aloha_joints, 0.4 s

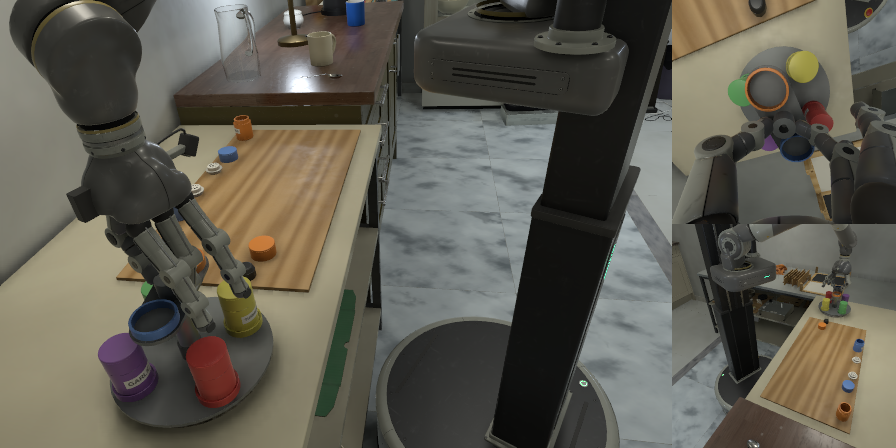R joints -36 63 53 88 -74 69 -99, 271 581 170, 0 0 -100, -100 -7 0, 26, tips 0 -25 175, 30 95 176, 0 23 177, -30 94 176. Torso joints 910. Base. Camera -182 800 533, 52 -64 -56, -81 -58 -8
[-0.634, 1.092, 0.917, 1.529, -1.298, 1.200, -1.720, 0.17, 0.000, -0.025, 0.175, 0.030, 0.095, 0.176, 0.000, 0.023, 0.177, -0.030, 0.094, 0.176, 0.910, 0.000, 0.000, 0.000]

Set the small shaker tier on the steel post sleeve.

[-0.641, 1.107, 0.906, 1.526, -1.305, 1.183, -1.708, 0.07, 0.000, -0.007, 0.168, 0.030, 0.095, 0.176, 0.000, -0.007, 0.164, -0.030, 0.094, 0.176, 0.910, 0.000, 0.000, 0.000]
